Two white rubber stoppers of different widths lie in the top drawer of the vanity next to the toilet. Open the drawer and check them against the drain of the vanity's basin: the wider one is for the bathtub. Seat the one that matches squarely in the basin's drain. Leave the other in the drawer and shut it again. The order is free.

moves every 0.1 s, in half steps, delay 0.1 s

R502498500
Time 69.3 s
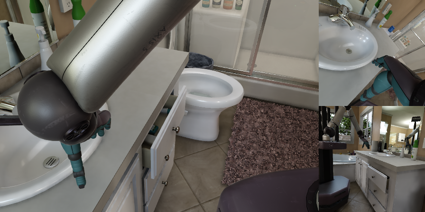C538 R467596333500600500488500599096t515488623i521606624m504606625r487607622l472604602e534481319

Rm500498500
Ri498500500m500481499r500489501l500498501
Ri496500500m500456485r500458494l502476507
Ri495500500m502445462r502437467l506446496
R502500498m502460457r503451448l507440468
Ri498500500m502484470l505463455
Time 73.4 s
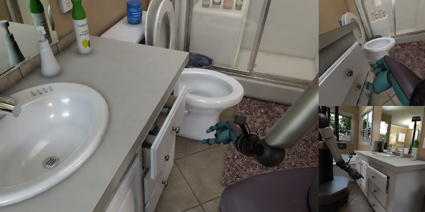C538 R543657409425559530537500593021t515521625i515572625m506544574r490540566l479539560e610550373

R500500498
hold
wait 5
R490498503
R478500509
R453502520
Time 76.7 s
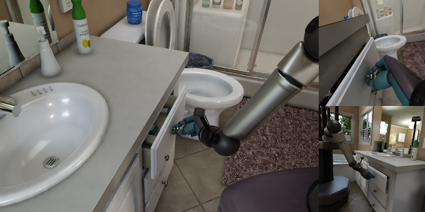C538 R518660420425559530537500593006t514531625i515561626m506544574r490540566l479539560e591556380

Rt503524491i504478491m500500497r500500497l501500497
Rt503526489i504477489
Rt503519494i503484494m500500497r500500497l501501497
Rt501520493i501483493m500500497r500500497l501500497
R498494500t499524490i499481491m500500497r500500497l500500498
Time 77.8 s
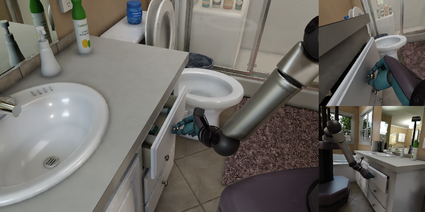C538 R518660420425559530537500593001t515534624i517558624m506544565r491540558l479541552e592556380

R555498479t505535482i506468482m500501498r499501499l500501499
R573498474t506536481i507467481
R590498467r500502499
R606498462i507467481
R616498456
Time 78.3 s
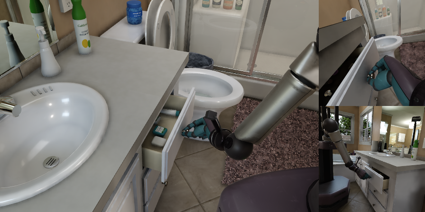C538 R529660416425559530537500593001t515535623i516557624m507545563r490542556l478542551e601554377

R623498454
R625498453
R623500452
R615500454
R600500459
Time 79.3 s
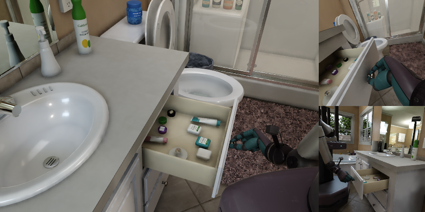C538 R565660403425559531537499593000t515536623i516558624m507545563r490543556l478542551e622550365

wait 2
Rt505527488i505474487
R500498494t501510497i501490497
Rt500499500i500501500
Rt500497500i500503500
Rt500497500
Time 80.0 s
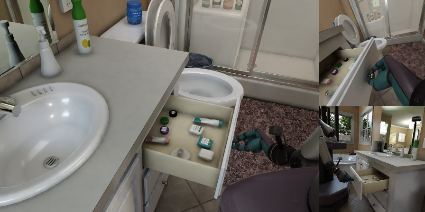C538 R565660402425559530537500593004t515534623i516561625m507545563r490543556l478542551e623549365

hold
Rt500498500
hold
R502496498
R504486496i499498499
R506472494500496500500
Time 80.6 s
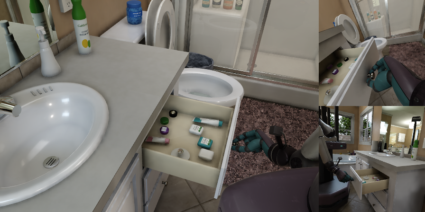C538 R565660402425559530537500593007t515532623i516563625m507545563r490543556l478542551e623549365

R513442491504488496500
R515416485506476492500i500497499
R513392479511460489500t500499500i500498500m500500501
R507382472511448487500t500498501i500501501m500500502r500498503l500500503
R499388472513440485500i500502501m500499507r500498507l500499503
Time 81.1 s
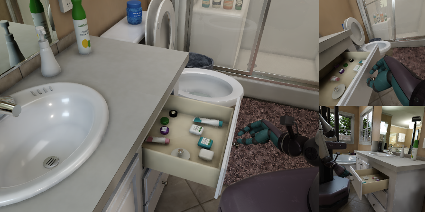C538 R567645399424562519520495598007t514531623i515562625m507545563r490542557l478542552e622532361

R492404472513436483500i500502501m500499505r500498506l501498506
R477430477513434483500m500498505r500500502l500499503
R465452482515434483500t501499500m500498504r500500502l500500503
R455472488515434483500r500500502l500500502
R448484491515434483500m500500502
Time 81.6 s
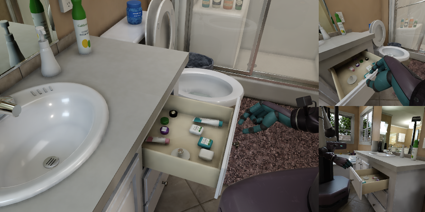C538 R563631394429570493477486596009t515529624i516564626m507542571r490540563l478540558e614515359

R444492493515434483500m500501502r500500502
R442496493515434483500r500500502l500499501
R440496493515436483500
R440496491515436483500m499501501
R440496491515436483500l501500501
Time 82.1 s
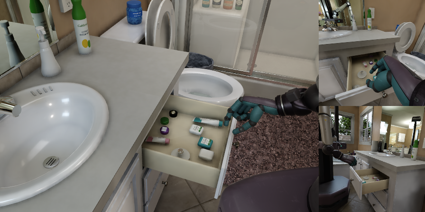C538 R553631392445579473437483576009t515529624i516564626m506543573r490540566l478539559e601512364

R440498491515434483500m500501501
R440502491513434483500
R444506491513434483500
R448516491515436483500e423506520
R450524491515436483500e425512520
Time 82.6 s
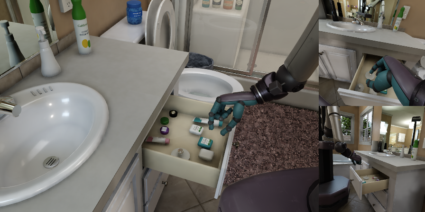C538 R543632390470587462410486541010t515529624i516564626m506544574r490540566l479539560e585511368

R454534492515436483500e425522522
R458542492515436483500e421528522
R464550492515438483500e423534522
R470552492513444485500
R480544493511456487500
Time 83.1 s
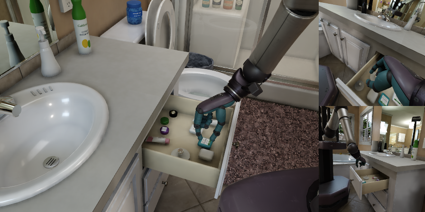C538 R536640389496593463400496499010t515529624i516564626m507544574r490540566l479539560e571516373

R486534495507468490500
R494520498504480494500
R496510498
hold
hold
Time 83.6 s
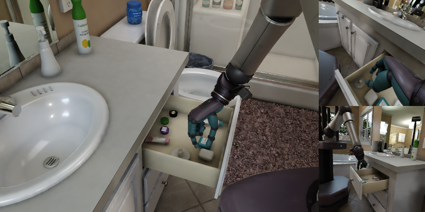C538 R535645389506594466401500484010t515529624i516564626m507544574r490540566l479539560e565520374

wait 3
R502508498
R504520496
R506544492
R509564486
R509580480e513562525
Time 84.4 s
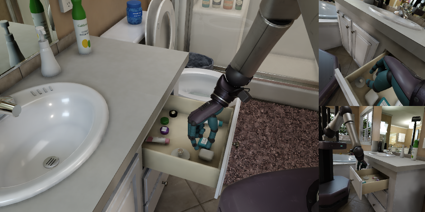C538 R535649388506594466401500484010t515529624i516564626m507544574r490540566l479539560e565524376

R509584478
R509574476
R507560478
R505544480
R503532484
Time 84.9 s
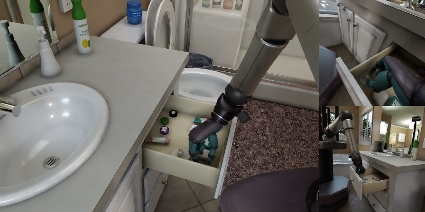C538 R536663384506594465401500485010t515529624i516564626m507544574r490540566l479539560e567534380

R503520488
hold
hold
hold
hold
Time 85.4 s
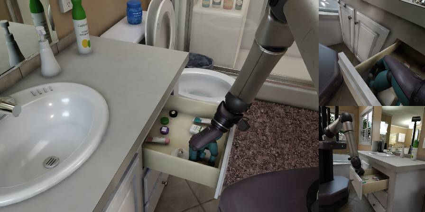C538 R537666382506594466401500485010t515529624i516564626m507544574r490540566l479539560e567536380

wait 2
Rt500504501i500494500
R500500500
Rt500504500i501494500
Rt500506500i501494500
R500500498t500502499i501497499
Rt500506498i501494498m500500499r500500499l500500499
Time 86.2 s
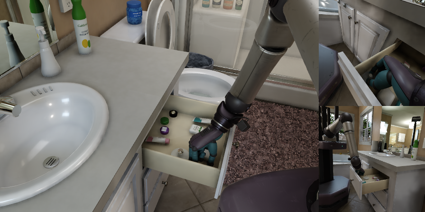C538 R537667383506594466401500484003t515533625i516558627m506544574r490540566l479539560e567536380

Rt500510496i501490496m500500497r500500497l500500497
Rt501511496i501490496
Rt501511497i501489496m500500497r500500497l501500497
Rm500500497r500500497l501501497
Ri502490497m500500497r500500497
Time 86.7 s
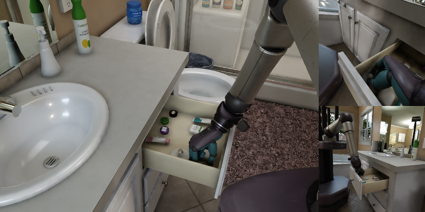C538 R537667382506594466401500484001t515534624i516556625m507544571r490540562l479539556e567536380

Rm500500497r500500497l500500498
Rm500500497r500500497l500500498
hold
Rt502510497m500500497r500501498l500501498
hold
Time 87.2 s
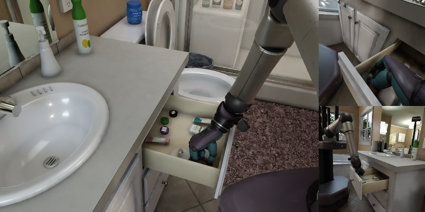C538 R537667382506594466401500484000t515535624i517556625m507544566r490540558l479540553e567536380

Ri501490496m500500497r499501498
R502492500m500501498r499501499l500501499
R500480500
R498458506t502511497r500502499
R493432518
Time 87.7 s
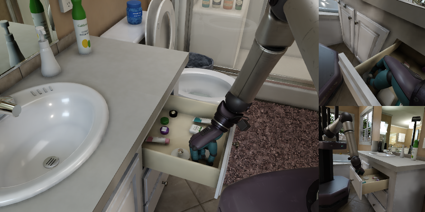C538 R537664383506594466401500484000t516535624i516555625m507545563r490542556l478542551e567534380

R485404523500504500500e493424474
R473380519500508500500e492404464
R463364510500510500500e491390451
R458354504500512500500e487384441
R454352500500512500500t501508497i501492497
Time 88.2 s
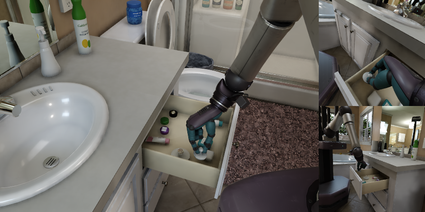C538 R532643386504594466401500489000t516535624i516555625m507545563r490543556l478542551e565516373

R450350497500514500500t501505499i501495499
R444354495500514502500t500504499i500497499m500500501r500499501l500500501
R434360494500516502500m500499502r500499502l501499502
R418370494500516500500m500499503r500499503e480422425
R402384491498518500500t501504499e474436431
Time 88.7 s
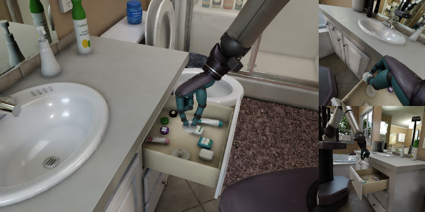C538 R520616386501594466400500499000t516535624i516556625m507544565r490542558l479541553e561497358

R384402490498518500500e467452440
R370422489500520502500e459468452
R358444488500518502500e452482463
R353464486500518500500e445496477
R351480486500518500500
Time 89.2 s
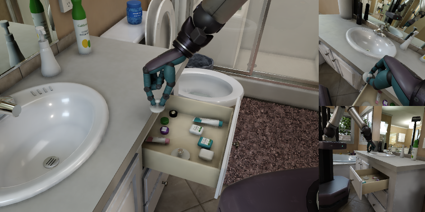C538 R495601385497594466401500511000t516535624i516556625m507544566r490542559l479541553e553490349

R347490486500518500500
R347496486500518502500i501494498m500500501l500500501
R347498486502518502500t500506498i501493498m499500500
R347504486502518502500t500507498i501492498m500500499r500500499l500500499
R349514484502518502500t500509497i501491497m500501498r500501498l500501498e422540496
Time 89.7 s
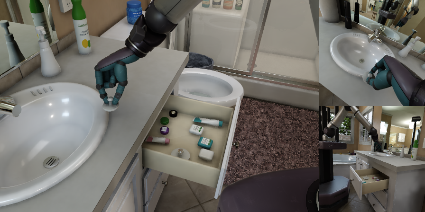C538 R465600383493594466403501522000t516535624i516556625m506544566r490542559l478541553e539494347

R355534486500518500500t501510497i502490497m500501498e420554502
R367558487500518500500t502511497i502490496m500501498r500501498
R386582490500516500500l500500499
R410600491502514502500m500500499
R436600495502512502500m500500499
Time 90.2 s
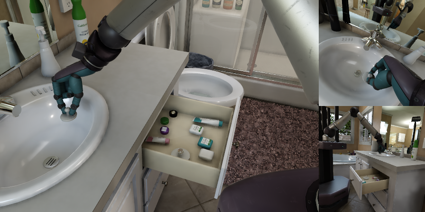C538 R440611381490594467405501533000t516535624i517555625m507545563r490543556l478541551e524506349

R460584496
R480558499
Rt501509497i501492497
Rt501505499i500496499
Rt501504499i500497499m500499502r500500501l501500501
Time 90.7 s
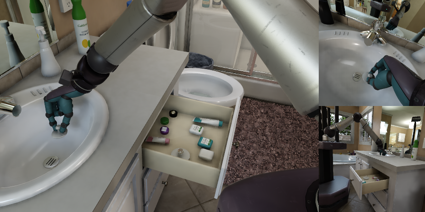C538 R435623381488594468407500536000t516535624i516556625m507545563r490543556l478541551e519515351

Rm500499503r500499502l501499502
hold
Ri501495499m500500502r500499502
hold
hold
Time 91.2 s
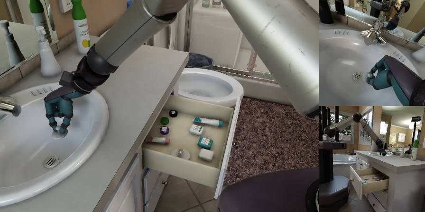C538 R435623381488594468407500536000t516535624i516556626m507544566r490542559l479540553e519515352

R500498498
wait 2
R496502492
R489506479
R476516461
R467528444e478516491
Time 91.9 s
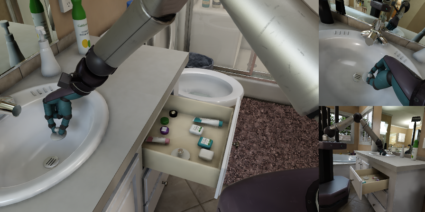C538 R433624379488594468407500536000t516535624i516556626m507544566r490542559l479540553e518515351

R467542444e478528499
R472554452e480538507
R484560471e483546515
R491556483
R498548494
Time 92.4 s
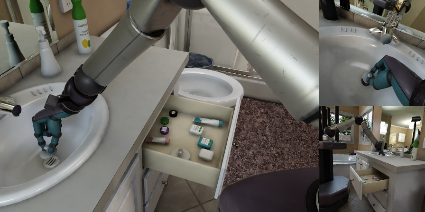C538 R428634371488594468407500536000t516535624i516556626m507544566r490542559l479540553e514522352

R502540496
R502532498
R504526498
hold
hold
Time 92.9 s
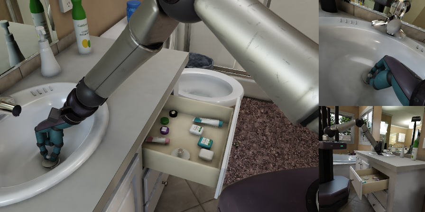C538 R428640371488594468407500536000t516535624i516556626m507544566r490542559l479540553e514526354

R502508498i500494498l500500501
Rt500507498i501493497m500500499r499501499l500501500
Rt500508498i501492497m500500498r499501498l500501499
Rt501509497i502491496l500501498
Rt501511497i502489496m500500498r500501498
R504512498t500511497
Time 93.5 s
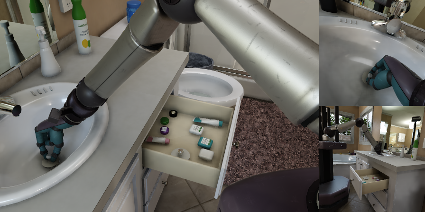C538 R428640371488594468407500536001t517534624i517556625m507544564r490543557l478542552e513527354

R504518496m500501498
R506526496r500500499
R506532496
R508538496
R508542494
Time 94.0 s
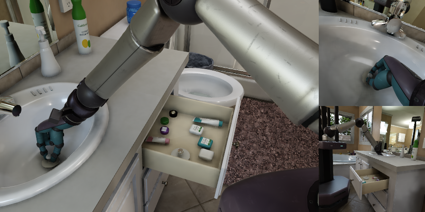C538 R428640371487594468407499536001t517534624i517556625m507545563r490543556l478542551e513527355

R508544494
hold
hold
hold
R506532494t499506498i500495498
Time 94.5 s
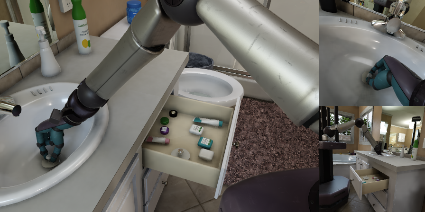C538 R428640371486594468407499536001t518534624i517556625m507545563r490543556l478542551e514528355

R504520496t499500500i500499500
R504508496t500498500i500502500
R502500496t500496500i500505500
R502496496t499490500i499512500m500500502r500499502l500499501
Rt497489501i498514501m500498506r500498504l500498504e502498502
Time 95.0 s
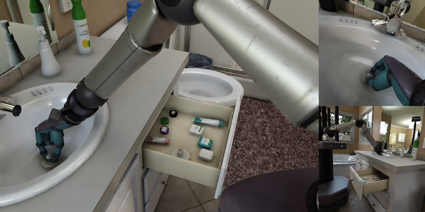C538 R428641371488594468407500536005t518532623i517559624m507545563r490543557l478541552e513527354

R502494498t496489501i497514501m500499504r500499503l500499503
R502492498t498497500i498509500m500499508r500499506l501499506
Rt499502500i499500500
Ri500496500m500500505r500499505l501499504
Rr500500502
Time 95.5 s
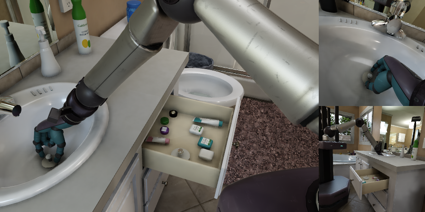C538 R428640371488594468407500536018t515524624i514571625m507544573r490540564l479539559e513526354

Rr500500502
Rt500501500m499500501r500500501
hold
Ri500499500
hold
R502496500
R502486500
R502468500
R506438498500502500500
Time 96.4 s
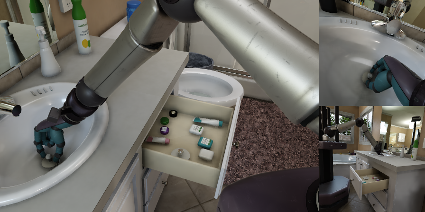C538 R428639371488594468407500536015t515526624i515568625m506544574r490540566l479539559e514525354

R514408499
R534386500502506502500e543406474
R554374503502510504500
R576372506504514506500
R588374505504516508500
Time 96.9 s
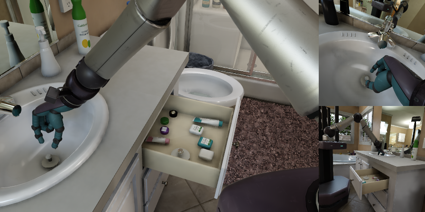C538 R432621372485594469408499539015t515526624i515568625m506544574r490540566l479539559e522508349

R606392504504518508500
R622416502503520510500
R624450503504520508500
R620480502504518508500e628470533
R614502498504516506500e593478515
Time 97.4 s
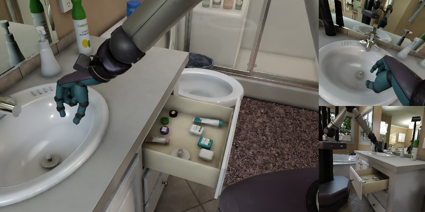C538 R453603373476594474414492551015t515526624i515568625m506544574r490540566l479539559e547493350

R622518496504518508500e551470485
R634528499504522508500e522466463
R646532504505526510500e510470464
R652534508507528512500
R654534506507526512500
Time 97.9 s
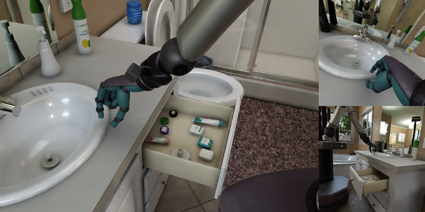C538 R477607372467592480422486561015t515526624i515568625m506544574r490540566l479539559e554487345

R656536504507526512500
R654536504505526510500
R654538502505526510500
R654538502505526510500
R654538500505526512500
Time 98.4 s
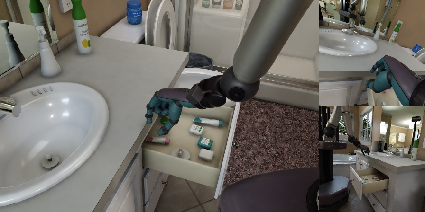C538 R506614373458590491435477573015t515526624i515568625m506544574r490540566l479539559e561490351

R652536500505526512500
R652536500505526512500e583558560
R652536500503526512500
R652540500503526512500
R648546502505526512500
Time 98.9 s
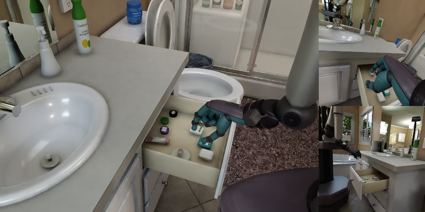C538 R535621374450587502451470582015t515526624i515568625m506544574r490540566l479539559e578501362

R642558504505526512500
R626578509505528512500
R607600514505528512500
R579614520505526510500
R551618523505524510500
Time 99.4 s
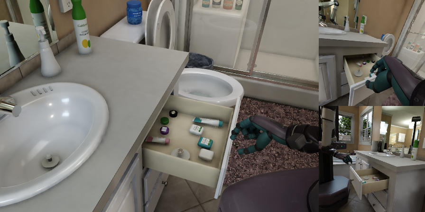C538 R559635376444582514469464588015t515526624i515568625m506544574r490540566l479539559e600523371

R527600519504518508500
R511574515502514504500
R504544508502508502500
hold
hold
